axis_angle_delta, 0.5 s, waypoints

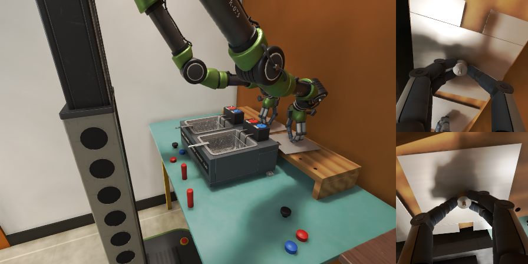R 654 -15 884, -1 -4 -100, -14 -99 4, 15, tips 0 -15 145, 12 16 146, -12 18 146. L 660 174 884, -4 -1 -100, 99 15 -4, 15, tips 0 15 144, 12 -17 146, -12 -16 146. Base. Camera -26 -659 1321, 30 85 -43, 94 -34 -3

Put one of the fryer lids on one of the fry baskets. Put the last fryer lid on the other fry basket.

right position: -0.2 0.0 0.2; rotation: 0.83 -0.51 0.24 0.1; gripper: 0.0; thumb: 0.0 2.1 -1.0; index: 0.0 -1.4 -0.6; middle: 0.0 -1.8 -0.6
left position: 0.0 0.0 0.1; rotation: 0.08 -1.00 0.04 0.1; gripper: 0.0; thumb: 0.0 -2.8 -1.5; index: 0.0 2.4 -1.1; middle: 0.0 2.3 -1.0
base: 0.0 0.0 0.0
